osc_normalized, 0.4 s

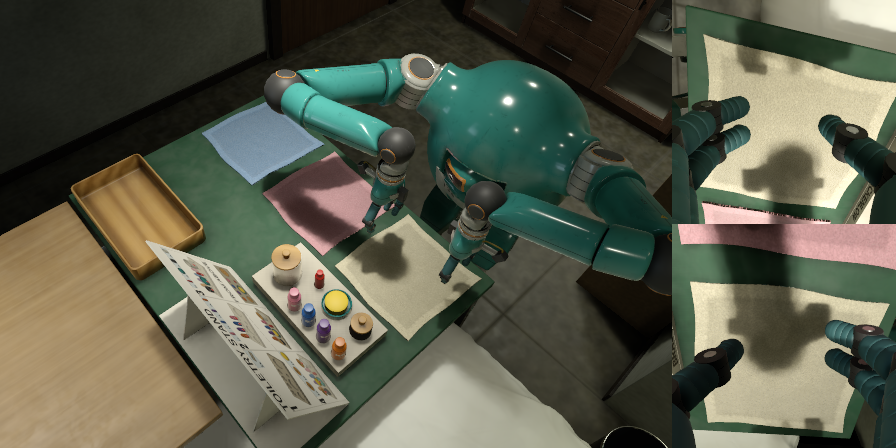R 371 -102 122, 0 0 -100, -100 2 0, 59, tips 0 -38 146, 12 37 147, -12 38 147. L 372 97 121, 0 0 -100, 100 1 0, 49, tips 0 34 146, 12 -32 147, -12 -32 147. Base. Camera 1001 223 1057, -47 -34 -81, -64 77 5

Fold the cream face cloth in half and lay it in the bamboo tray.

[0.000, 0.000, 0.000, 0.000, 0.000, 0.000, 0.06, 0.000, 0.000, 0.000, 0.000, 0.000, 0.000, 0.000, 0.000, 0.000, 0.000, 0.000, 0.000, 0.000, 0.000, 0.000, 0.21, 0.000, 0.000, 0.000, 0.000, 0.000, 0.000, 0.000, 0.000, 0.000, 0.014, 0.089, -0.062]
